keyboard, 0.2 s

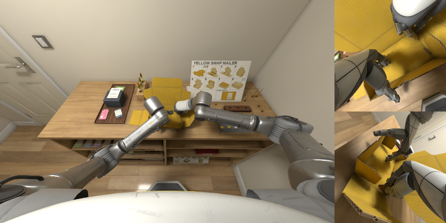R 91 614 469, 8 93 35, -99 2 17, 0, tips 17 42 134, 26 55 135, 6 56 135, -11 57 132. L -51 630 395, -1 96 -29, -1 -29 -96, 101, tips 9 7 134, 25 -111 135, 6 -111 136, -12 -111 131. Base. Head 0 52. Camera 666, 0 79 61, 100 0 0

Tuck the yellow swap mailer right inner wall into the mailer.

R> a1 f5 s6 i6 thumb 0 1 -1 L> z2
